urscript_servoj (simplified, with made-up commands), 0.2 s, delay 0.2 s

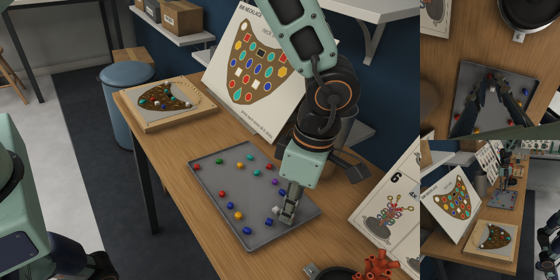R joints 3 49 -26 101 32 38 18, 495 -190 31, 0 0 -100, -91 -42 0, 20. Torso joints 400. Base. Camera 163 -380 489, 44 64 -63, 83 -56 2
servoj([0.0463, 0.8485, -0.4517, 1.7654, 0.5639, 0.6587, 0.3157])
rq_move(218)
set_torso([0.400])
set_base([0.000, 0.000, 0.0000])

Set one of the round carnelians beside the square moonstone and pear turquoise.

servoj([0.0485, 0.8530, -0.4482, 1.7656, 0.5666, 0.6533, 0.3135])
rq_move(255)
set_base([0.000, 0.000, 0.0001])
